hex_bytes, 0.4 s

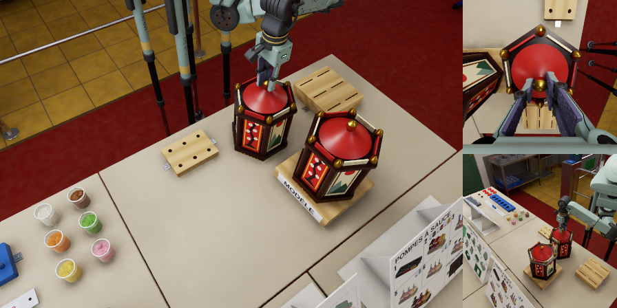R 115 637 668, 0 100 0, -58 0 82, 23. Base. Camera 902, 1 84 55, 100 -2 0

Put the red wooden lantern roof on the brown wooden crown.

808804847800800800FFF800800800
